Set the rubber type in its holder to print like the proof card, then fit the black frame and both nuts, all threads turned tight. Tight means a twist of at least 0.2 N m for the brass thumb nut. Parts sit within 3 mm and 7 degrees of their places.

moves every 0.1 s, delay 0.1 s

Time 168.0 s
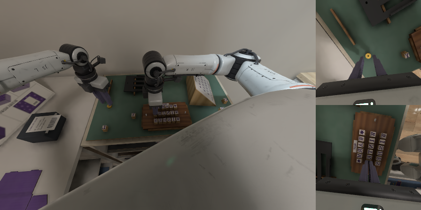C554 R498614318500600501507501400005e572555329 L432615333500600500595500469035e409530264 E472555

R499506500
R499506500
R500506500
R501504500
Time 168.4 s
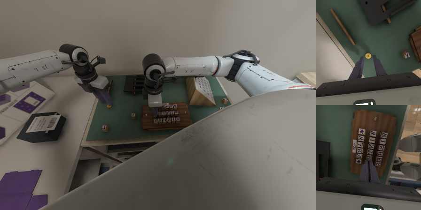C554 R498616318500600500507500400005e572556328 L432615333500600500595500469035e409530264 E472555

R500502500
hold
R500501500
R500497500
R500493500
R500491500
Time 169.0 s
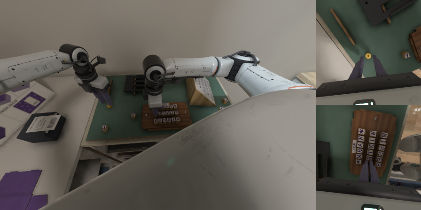C554 R498616318500600500507500400005e572556328 L432615333500600500595500469035e409530264 E472555

R500492501
R498496505
R494499512
R487500528500500502500
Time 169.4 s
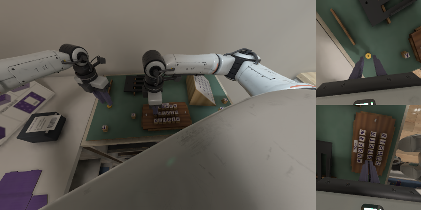C554 R498613319500600500507500400005e572555329 L432615333500600500595500469035e409530264 E472555

R480500545500501503513
R476500557500501503500
R473500562500501504500
R474500559500501504500
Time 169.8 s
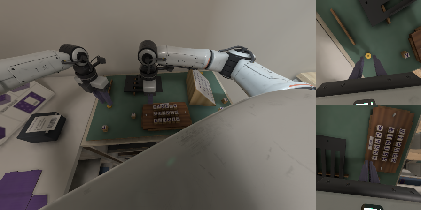C554 R490614337497600499506500400005e566554330 L432615333500600500595500469035e409530264 E472555

R477501552
R484503536501500502500
R492505519
R497503507
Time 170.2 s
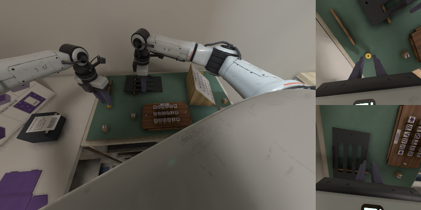C554 R480614358493600498506498400018e555552331 L432615333500600500595500469035e409530264 E472555

R499501502
L500500500
hold
hold
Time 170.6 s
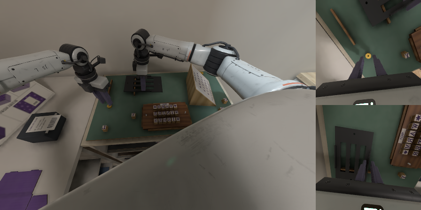C554 R480615360492600499506500400018e554552331 L432615333500600500595500469035e409530264 E472555

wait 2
R501497497500500500490
R503495491
R510495476500500499500
R519498459500500498500
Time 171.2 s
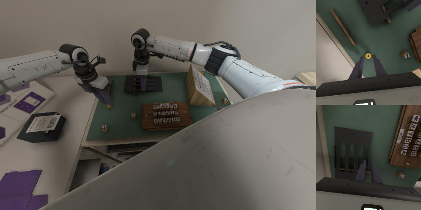C554 R480614358492600499506500400018e555552331 L432615333500600500595500469035e409530264 E472555

R525500444500499497500
R528501436500499496500
R528500437499499496500
R525500444499499496500
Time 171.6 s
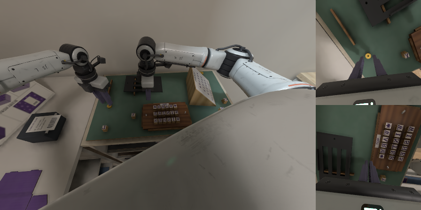C554 R490613336496600501507501400005e567554330 L432615333500600500595500469035e409530264 E472555

R517501461
R509501479
R504502492
R501503498499500499500
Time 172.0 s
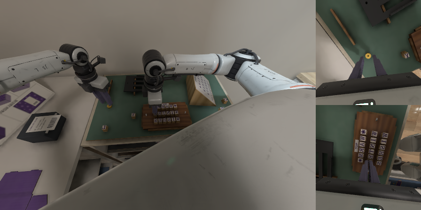C554 R498613319499600501507501400005e572555329 L432615333500600500595500469035e409530264 E472555

R500505499
R500507499
R500507500
R500505501
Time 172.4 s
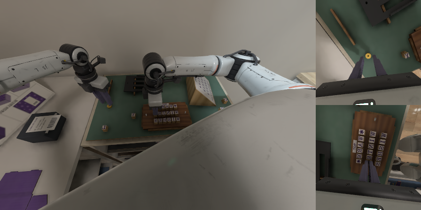C554 R498615318500600500507500400005e572556328 L432615333500600500595500469035e409530264 E472555

R500503500
R500502500
hold
hold
R500497500
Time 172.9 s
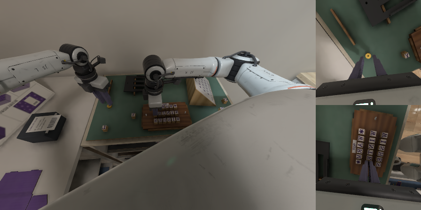C554 R498617318500600500508500400005e572557328 L432615333500600500595500469035e409530264 E472555

R500493500
R500491500
R499492501
R498496505
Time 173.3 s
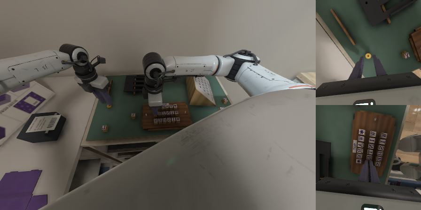C554 R498614318500600500507500400005e572556329 L432615333500600500595500469035e409530264 E472555

R495499512
R487500528500501502500
R480500545500501503512
R475500557500500503500
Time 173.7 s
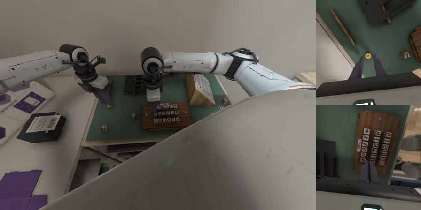C554 R495613325499600500507500400005e570555329 L432615333500600500595500469035e409530264 E472555

R473500562500500504500
R474500559500501504500
R477501552501501503500
R485503535
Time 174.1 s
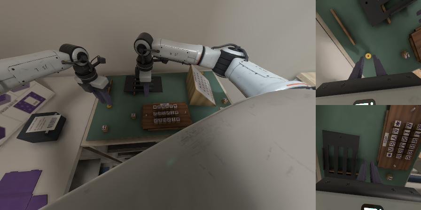C554 R484614350494600498506499400017e560553331 L432615333500600500595500469035e409530264 E472555

R492505518501500502500
R497503508
hold
R499500500501500500500
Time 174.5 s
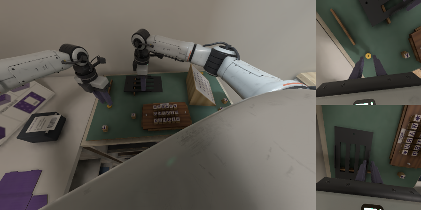C554 R480615360492600499506499400017e554552331 L432615333500600500595500469035e409530264 E472555

hold
hold
hold
hold
R500504500
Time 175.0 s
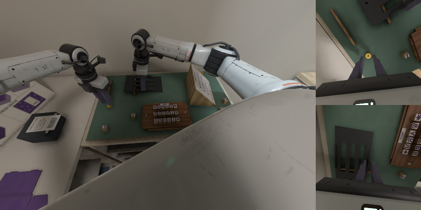C554 R479615360492600499506500400017e554552331 L432615333500600500595500469035e409530264 E472555

R499508499
R498511499
R498512500
R499510500
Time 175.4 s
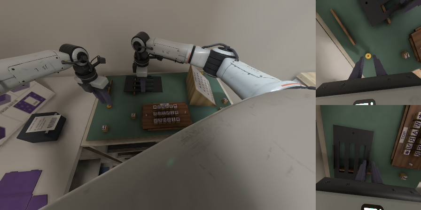C554 R479618360492600499506500400017e554553331 L432615333500600500595500469035e409530264 E472555

R500506500500500500483
hold
hold
hold
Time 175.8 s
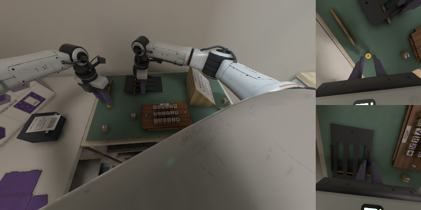C554 R479621360492600499506500400007e553555330 L432615333500600500595500469035e409530264 E472555

R500499500
R500493500
R500486499
R502479497
